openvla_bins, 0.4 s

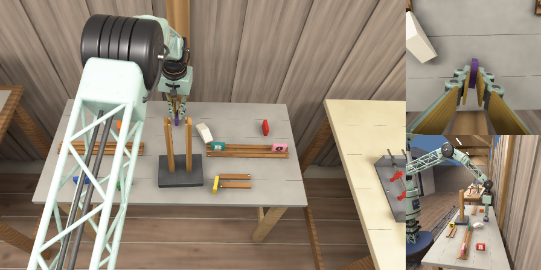R -109 -93 1229, -3 57 82, -99 -15 6, 13. Base. Camera 1017, 4 -57 -82

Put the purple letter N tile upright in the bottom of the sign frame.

129 115 106 128 128 128 1 128 128 128
